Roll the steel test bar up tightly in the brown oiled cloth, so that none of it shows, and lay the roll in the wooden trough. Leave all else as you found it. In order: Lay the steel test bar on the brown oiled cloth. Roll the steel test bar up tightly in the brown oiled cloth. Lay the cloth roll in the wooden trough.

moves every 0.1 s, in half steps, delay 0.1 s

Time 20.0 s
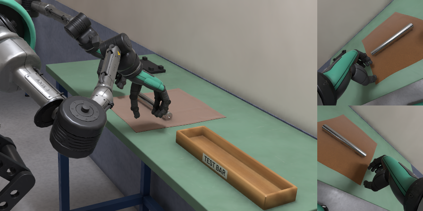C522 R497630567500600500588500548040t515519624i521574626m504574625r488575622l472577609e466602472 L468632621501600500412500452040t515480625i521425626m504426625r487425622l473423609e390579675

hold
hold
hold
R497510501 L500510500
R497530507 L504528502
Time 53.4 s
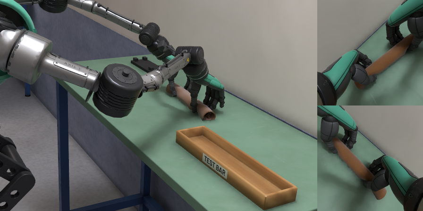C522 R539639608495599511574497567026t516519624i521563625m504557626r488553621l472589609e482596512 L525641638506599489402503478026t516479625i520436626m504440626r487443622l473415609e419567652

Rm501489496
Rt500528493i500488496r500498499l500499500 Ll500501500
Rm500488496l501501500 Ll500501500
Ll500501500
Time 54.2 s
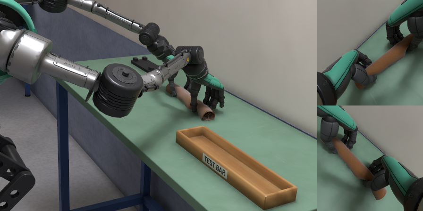C522 R539639608495599511574496567025t518519625i521563625m503556627r487553621l472589609e482596512 L525641638506599489402503478026t515479625i520436626m504440626r487443622l472418609e418567652

Ll500501500
R501502498 L501494498l500501500
R501492498 L501486498l500501500
R501472498e506482496 L501466498t502471492
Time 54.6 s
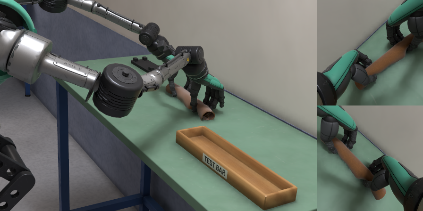C522 R539639608495599511574497567025t518520625i521563625m503557627r487553621l472589609e482596512 L525641638506599489402503478026t515479625i521436626m504440626r487443622l472419609e418567652

R499444497i500487496 L500440496m500510496l500501500
R493426482m502487494 L493426482r500504499
R481430457 L480428455l501501500
R472452427500498500500 L471450425500498500500r501505498l501502500e494444493
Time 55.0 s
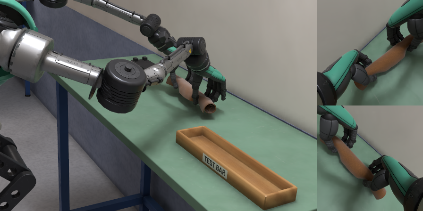C522 R540631606494599511574497567025t518520625i521564626m503557628r487553621l472589609e483592510 L525632637506599489402503478026t515479625i521436626m503440626r487443622l472420609e417562653

R468476406500496500500t499529492 L466474403r501506498e500448485
R465494394 L462494390499498502500e505468483
R463500393499496502500 L460500389499496502500r501505498l500501500e508490486
R462498395499496502500 L460498389500496500500r501505498e511510489
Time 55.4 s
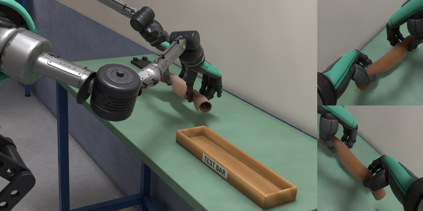C522 R534625589495599511574496568025t518520625i521564626m504557628r487553621l472589609e481591492 L518626619506599489403503477026t516479625i521436626m503440626r487444622l473422609e416553652

R462498395499494502500 L460498391500496500500m501510496l500501500
R466496403 L463498399l500501500
R471496416 L470498413498498499500
R481496444499498502500 L480498441i499517494l500501500
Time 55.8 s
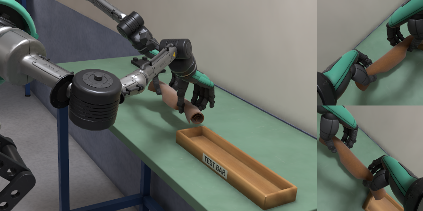C522 R527625569495599510572496570025t519520625i521564626m504557628r487554621l472589609e472587471 L511626598506599490403503474026t516480625i521436626m504440627r487444622l472423609e419553648

R491496476 L490500472l500501500
R496496498 Lt502470491l500501500
L499498502l500501500
Ll500501500
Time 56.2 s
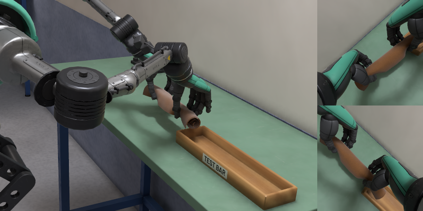C522 R524625561495599510571497570025t519520625i521564626m504557628r487553621l472589609e468584465 L508626591506599489404503474026t516480625i521437626m504440627r487444622l472424609e421553645

Ll500501500
Ll500501500
Ll500502500 B500498500
B500497500
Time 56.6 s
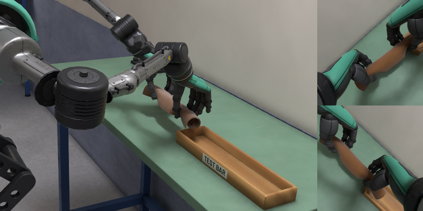C522 R524625561494599510571497570025t519520625i521564626m504557628r487554621l472589609e468584465 L508626591506599489404503474026t516480625i521437626m504440627r487444622l472425609e421553646

hold
Ll501502500
B500499500
B500498500
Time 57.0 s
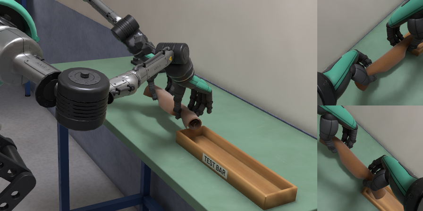C522 R525626560494599510571497570025t519520625i521564626m504557628r487554621l472589609e468584464 L509626590506599489404503474026t516480625i521437626m504440627r487444622l472426609e421553645

R497496501 Ll500501500 B500497500
B500497500
Lm501511495l500501500 B500496500
B500496500
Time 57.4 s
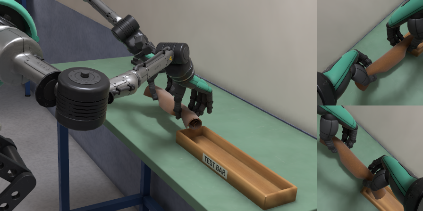C522 R525625560494599510571497570025t519520625i521564626m504557628r487554621l472589609e469584464 L509626589506599489404503474026t516480625i521437626m504440627r487444622l472428609e421553644

Ll500501500 B500495500
B500495500
Ll501501500 B500494500
Ll501502500 B500493500
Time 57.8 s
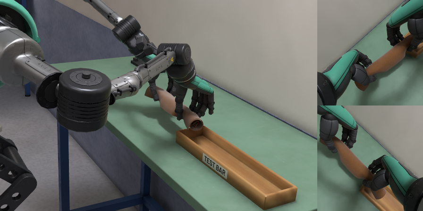C522 R526625558494599510571497570025t519520625i521564626m504557628r487554621l472589609e470584462 L510626588506599489404503474026t516480625i521437626m504440627r487444622l472428609e422553642

B500492500
B500492500
Ll500501500 B500492500
B500491500
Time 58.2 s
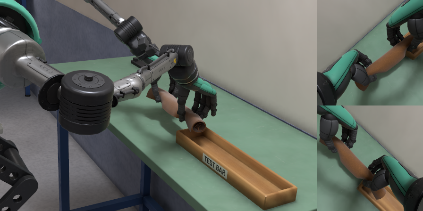C522 R527625555494599510571497570025t519521625i521564626m504557628r487554621l472589609e471584459 L511626585506599489404503474026t516480625i521437626m504440627r487444622l472430609e424553640

Ll500501500 B500490500
Ll500501500 B500490500
B500490500
Ll501502500 B500490500
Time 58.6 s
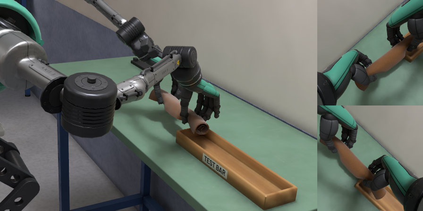C522 R529625552494599510571497570025t519521625i521564626m504557628r487554621l472589609e473584456 L513626582506599489404503474026t516480625i521437626m504440627r487444622l472431609e426553637

B500489500
B500489500
Ll500501500 B500488500
Ll500501500 B500488500
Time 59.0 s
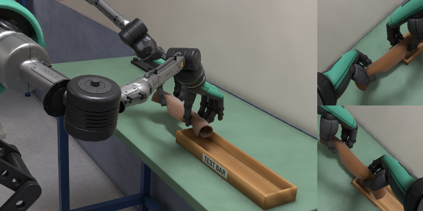C522 R531625548494599510571497570025t519520625i521564626m504557628r487554621l472589609e475584452 L515626578506599489404503474026t516480625i521437626m504440627r487444622l473432609e428553633

B500488500
Ll500502500 B500489500
B500488500
B500488500
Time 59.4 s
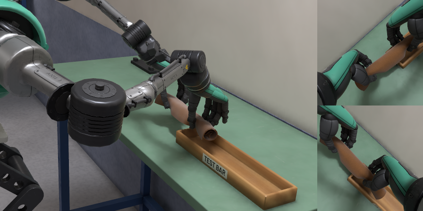C522 R533625544494599510571497570025t519520625i521564626m504557628r487554621l472589609e477584448 L517626574506599489404503474026t516480625i521437626m504440627r487444622l472434609e430553629

Ll501502500 B500488500
B500488500
B500488500
Ll500502500 B499489500
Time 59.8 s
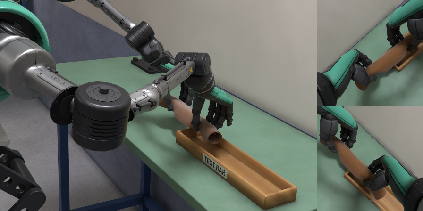C522 R536625540494599510571497570025t519520625i521564626m504557628r487554621l472589609e480584444 L520626570506599489404503474026t516480625i521437626m504440627r487444622l473436609e432553624

B499489500
B500489500
Ll500502500 B501489500
B500489500
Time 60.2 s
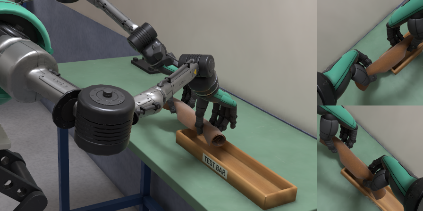C522 R538625536494599510571497570025t519520625i521564626m504557628r487554621l472589609e482584440 L522626566506599489404503474026t516480625i521437626m504440627r487444622l473438609e434553620

B500489500
Lt502469491l500502499 B500490500
B500490500
Ll500501500 B500491501
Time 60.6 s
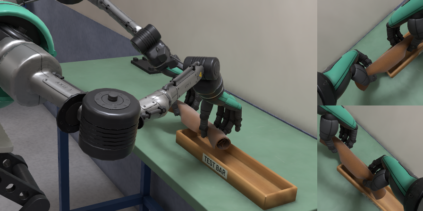C522 R540625532494599510571497570025t519520625i521564626m504557628r487554621l472589609e484584436 L524626562506599489404503474026t516480625i521437626m504440627r487444622l473440609e436553617

Li500518494m501512495 B500491500
B500492500
Li499518494l500501500 B500492500
B500493500
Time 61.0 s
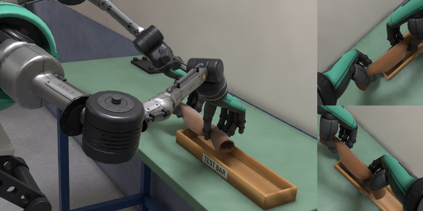C522 R542626529494599510571497570025t519520625i521564626m504557628r487554621l472589609e486584433 L526626559506599489404503474026t516480625i522437626m504441627r487444622l472441609e438553613

B500493500
Ll500501500 B500494500
B500494500
Lt502468491 B500495500
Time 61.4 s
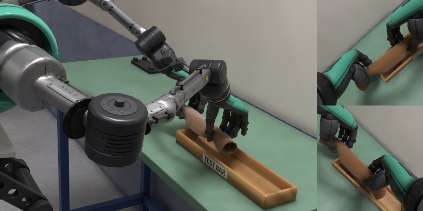C522 R543625527494599510571497570025t519521625i521564626m504557628r487554621l472589609e487584431 L527626556506599489404503474026t516480625i521437626m504441627r487444622l472442609e439553611

Ll500501500 B500495500
B500497500
B500497500
Ll501501500
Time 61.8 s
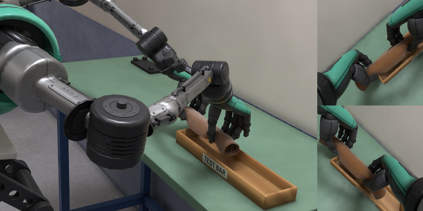C522 R544625525494599510571497570025t519520625i521564626m504557628r487554621l472589609e488584429 L528626555506599489404503474026t516480625i521437626m504441627r487444622l472443609e440553609

B500498500
hold
hold
B500499500
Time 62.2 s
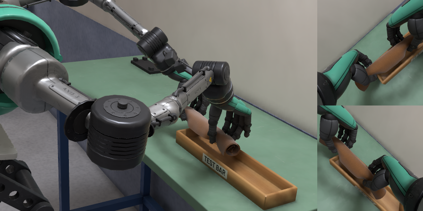C522 R544625524494599510571497570025t519521625i521564626m504557628r487554621l472589609e488584428 L528626554506599489404503474026t516480625i521437626m504441627r487444622l473444609e441553609

hold
B500498500
B500497500
B500495500
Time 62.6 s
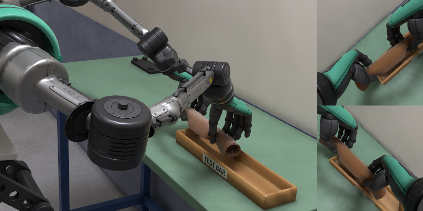C522 R544625524494599510571497570025t519521625i521564626m504557628r487554621l472589609e489584428 L528626554506599489404503474026t516480625i521437626m504441627r487444622l473444609e441553609

B500495500
B500494500
B500493500
B500492500
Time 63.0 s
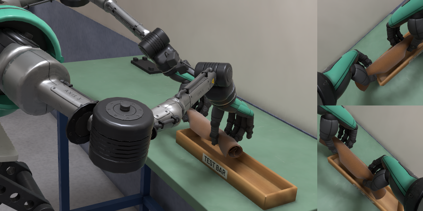C522 R545625522494599510571497570025t519521625i521564626m504557628r487554621l472589609e490584426 L529626552506599489404503474026t516480625i521437626m504441627r487444622l473444609e442553607

B500492500
B500491500
B499491500
B499490500
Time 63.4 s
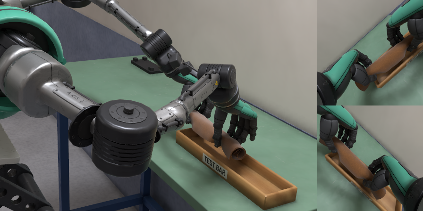C522 R547625519494599510571497570025t519521625i521564626m504557628r487554621l472589609e491584423 L531626549506599489404503474026t516480625i521437626m504441627r487444622l473444609e443553604

B500490500
B501489500
B500489500
B500488500
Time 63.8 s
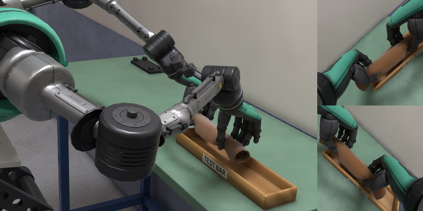C522 R549625516494599510571497570025t519521625i521564626m504557628r487554621l472589609e493584420 L533626545506599489404503474026t516480625i521437626m504441627r487444622l473444609e445553600

B500488500
B500488500
B499488500
B500488500
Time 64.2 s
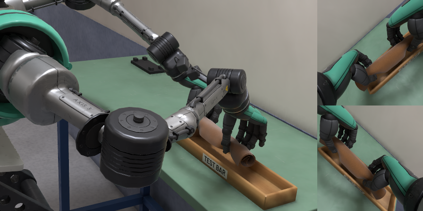C522 R551625512494599510571497570025t519521625i521564626m504557628r487554621l472589609e495584416 L535626541506599489404503474026t516480625i521437626m504441627r487444622l473444609e448553596

B500489500
B500489500
B500489500
B500489500
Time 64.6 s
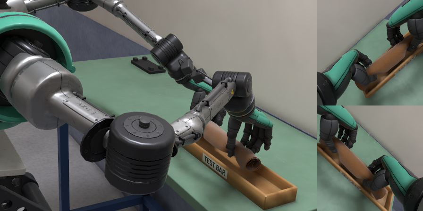C522 R553626508494599510571497570025t519521625i521564626m504557628r487554621l472589609e497584411 L537626537506599489404503474026t516480625i521437626m504441627r487444622l473444609e450553592

B500490500
B500490500
B500490500
B500491500
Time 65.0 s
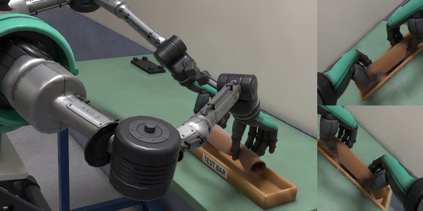C522 R555625504494599510571497570025t519521625i521564626m504557628r487554621l472589609e500584408 L539626534506599489404503474026t516480625i521437626m504441627r487444622l473444609e452553588

B500492500
B500492500
B500493500
B500494500
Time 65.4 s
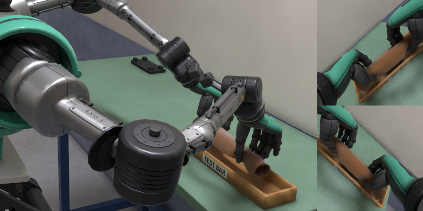C522 R557625501494599510571497570025t519521625i521564626m504557628r487554621l472589609e501584405 L541626531506599489404503474026t516480625i521437626m504441627r487444622l473444609e453553585

B500495500
B500495500
B500496500
hold
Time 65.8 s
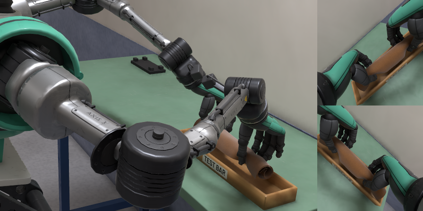C522 R558625499494599510571497570025t519521625i521564626m504557628r487554621l472589609e502584403 L542626529506599489404503474026t516480625i521437626m504441627r487444622l473444609e455553583

B500498500
hold
hold
hold
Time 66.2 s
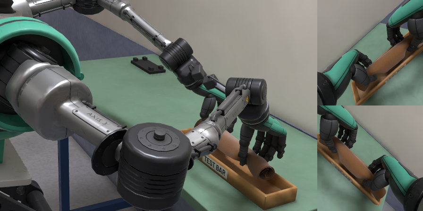C522 R559625498494599510571497570025t519521625i521564626m504557628r487554621l472589609e503584402 L543626528506599489404503474026t516480625i521437626m504441627r487444622l473444609e455553582

R498496499
hold
L498496499
hold
R497496501
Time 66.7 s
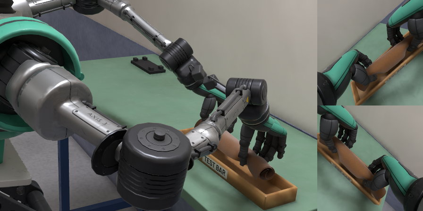C522 R559625498494599510571497570025t519521625i521564626m504557628r487554621l472589609e503584402 L543626528506599489404503474026t516480625i521437626m504441627r487444622l473444609e455553582

R498500504 L497500503
R498502506 L498504506
R497506507 L497508507500498500500
R497506507500498500500 L498506506
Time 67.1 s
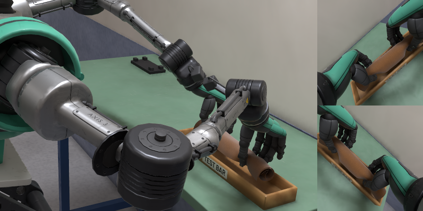C522 R559626499494599510571497570025t519521625i521564626m504557628r487554621l472589609e503584402 L542627528506599489404503474026t516480625i521437626m504441627r487444622l473444609e455553583

R497506507 L496506505
R498504506 L496506505
R497506507 L496506505
R498506506 L496508505500498500500
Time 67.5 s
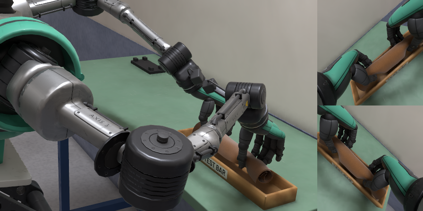C522 R558628500494599510570497571025t519521625i521564626m504557628r487554621l472589609e503585403 L542629530506599489404503473026t516480625i521437626m504441627r487444622l473444609e455554584

R498506506500498500500 L496508505
R497508503 L497508503
R497508501 L499508502
R498508499 L500508500
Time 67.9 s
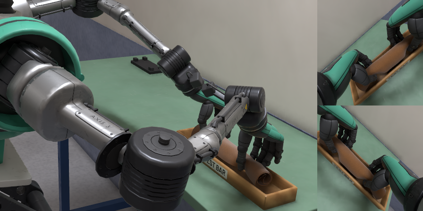C522 R558631501494599510570497571025t519521625i521564626m504557628r487554621l472589609e504586404 L542632530506599489404503472026t516480625i521437626m504441627r487444622l473444609e455555584

R498508499 L498508499
R498508499 L498508499m500512495
R498508499 L498510499
R498508499 L498508499
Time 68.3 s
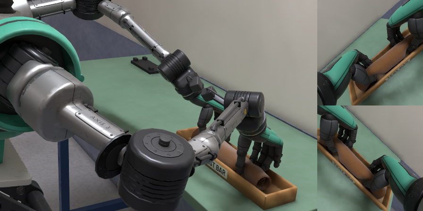C522 R558633501494599510570497571025t519521625i521564626m504557628r487554621l472589609e504587404 L542634530506599489404503472026t516480625i521437626m504441627r487444622l473444609e455557584

R498508499 L498508499i499518494
R498508499 L498510499t501467491
R500508500 L499512502m501512495
R497510501i499486495 L501510503i500518494
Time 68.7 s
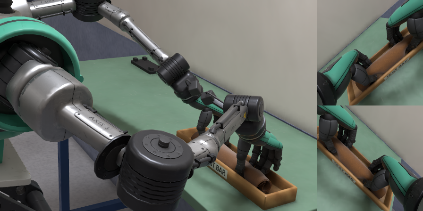C522 R558635501494599510570497571025t519521625i522564626m504557628r487554622l472589609e503587404 L541636530507599489404503472026t517481625i520437626m503442627r487445622l473444609e456558584

R497510501 L501510503i500519494e505500493
R500496500 L500496500500500500500
R500496500 Lt501465490m501512494
L502496501m501513494
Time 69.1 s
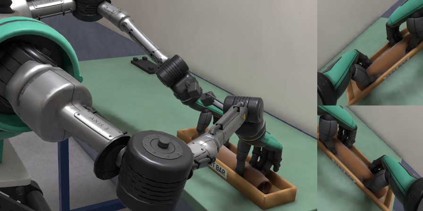C522 R558635501494599510570497572024t519521624i521564626m504557628r487554622l472589609e504588404 L541636530507599489404504472026t517481625i520437627m503442628r487445622l473444609e456558583

hold
hold
hold
hold
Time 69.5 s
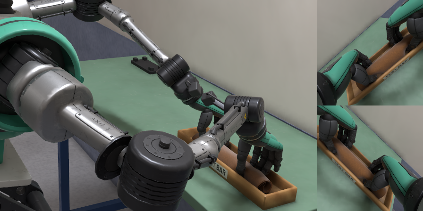C522 R559635501494599510570497571024t519521624i521564626m504557628r487554622l472589609e504588404 L542636530507599489404504473026t516481625i520437627m503442628r487445622l473444609e456558583

hold
hold
R496496500 L499496502
Rt498524494i500489497m501491495r500500499l500496501 L499498502t501470492i500515495m501509495r500501499l499498500
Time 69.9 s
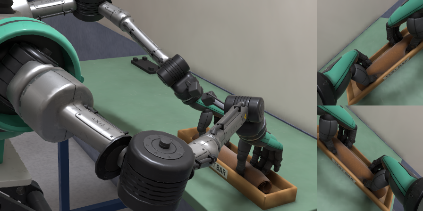C522 R559635501494599510570497571024t519521624i521564626m504557628r487554622l472589609e504588404 L542636530507599489404504473026t516481625i521438627m503441628r487445622l473444609e456558583

R498492499t497514498i500497499m500503499r500508500l501489501 L499494502t499482497i500504498m501499497r500493499l499492500
R498486499t496505500i500503500m500509499r499513501l500487501 L498488499t499492499i500496499m501493498r500489499l500490500
R500478500t496502500i500503499m500510499r500510500l502487499 L498476499t499495499i500495498m500492497l500490500
R498470499t496505499i500499499m500508498r500510500l501486499 L498468499t499491499i500503498m500498498r500496500l500496500
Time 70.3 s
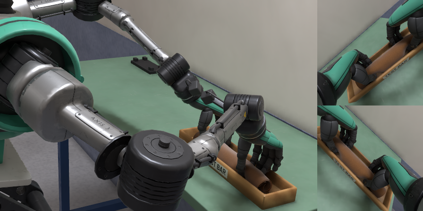C522 R558634501494599510570497571028t517523625i521569626m504564627r487562622l472580610e503587404 L542635530507599489404504472029t516477625i521432627m504435627r487437621l472436609e455558584

R500454500t498499499i500504499m500509497r501506499l500498499 L500454500t499498499i500498499m500495499r500494500l500493500
R498440499t500499500i500502500m500502499r500504500l500499500 L498440499t500501500i500498500m500497500r500496500l500495500
R490426493t501493500i500507500m500505500r500508500l500506500 L490424493t500509500i500492500m500492500r500491500l500491500
R477420488t501489500i500510500m500509500r500512500l500510500 L478420486t500514500i500488500m500489500r500488500l500488500
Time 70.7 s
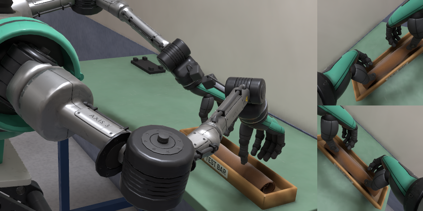C522 R558624501494599510570497571032t514524624i521571625m504572625r487570621l472573609e504585404 L541625530507599489404504472028t515474624i521431625m504430625r487430621l472428609e454554585

R463422480t500486500i500513500m500512500r500513500l500513500 L463424480t500515500i500486500m500486500r500486500l500487500
R454434476t500490500m500509500r500509500 L454436476m500491500e481460505
R457456477t500495500 L457456477e484466502
R467474481 L467474480
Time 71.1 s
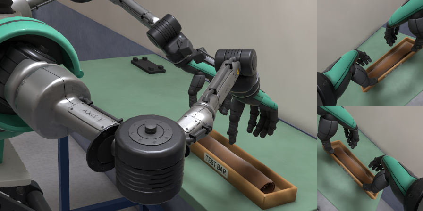C522 R550610497494599510570497571059t515510624i521584625m504584625r487584621l472586609e501580400 L534611526507599489404504472058t515490624i521416625m504416625r487416621l472414609e450546586

R481490489 L481490488
L493496495499500502500
hold
hold
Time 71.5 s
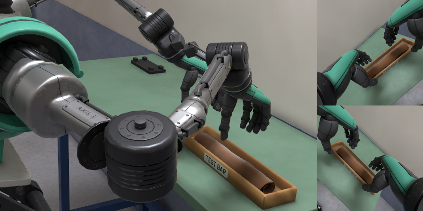C522 R547608495494599510570497571060t515509624i521584625m504584625r487585621l472587609e499577396 L531609524507599489404504472059t515491624i521416625m504416625r487415621l472414609e448543587

hold
hold
hold
R500500500
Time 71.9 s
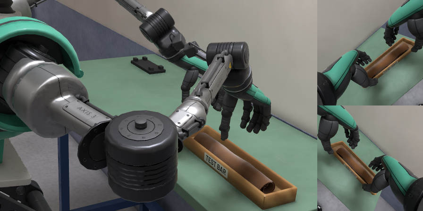C522 R547608495494599510570497571060t515509624i521584625m504584625r487585621l472587609e499577397 L531609524507599489404503472059t515491624i521416625m504416625r487415621l472414609e449543587

hold
hold
hold
hold
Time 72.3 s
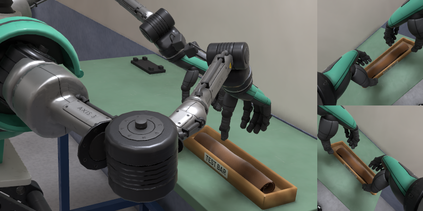C522 R547608495494599510570497572060t515509624i521584625m504584625r487585621l472587609e499577397 L531609524507599489404503472059t515491624i521416625m504416625r487415621l472414609e449543587

done
